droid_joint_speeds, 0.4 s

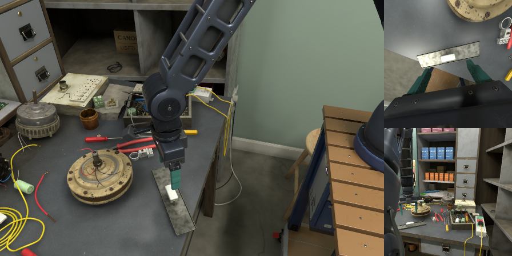R joints -17 32 10 115 -9 33 -4, 713 184 112, 0 0 -100, 60 -80 0, 87. Camera 519 662 674, 21 -74 -64, -96 -27 0

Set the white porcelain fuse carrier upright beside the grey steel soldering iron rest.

[0.02, -0.08, 0.02, -0.01, 0.02, 0.09, -0.02, 0.00]
